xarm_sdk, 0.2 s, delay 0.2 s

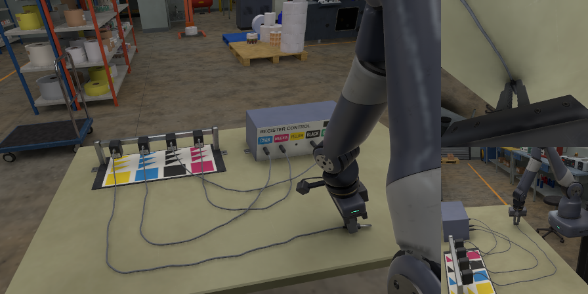R 378 -115 15, -4 -31 -95, 99 -13 0, 12. Base. Camera -51 247 545, 85 -11 -52, -16 -99 -5
arm.set_servo_cartesian([378.3, -115.1, 14.6, -179.9, 18.3, 82.5])
arm.set_gripper_position(95)
base.move(0.0, 0.0, 0.0)

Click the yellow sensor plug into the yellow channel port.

arm.set_servo_cartesian([395.6, -115.5, 53.3, -179.9, 18.3, 94.2])
arm.set_gripper_position(4)
